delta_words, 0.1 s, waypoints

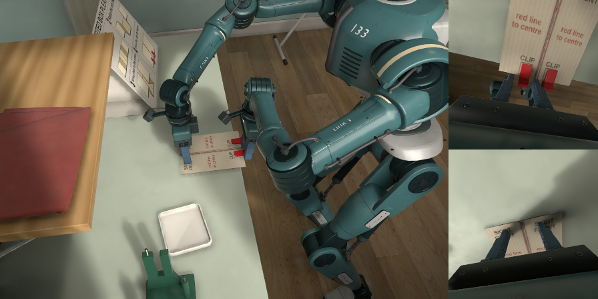R -143 853 888, 5 100 1, -11 0 99, 60. L 29 849 884, -15 99 -1, -13 -1 99, 38. Base. Camera 869, -3 69 72, 100 4 0

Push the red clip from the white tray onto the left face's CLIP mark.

R right 2 up 2 tipright 1 open 1 L right 10 up 30 tipaway 0 B500500500
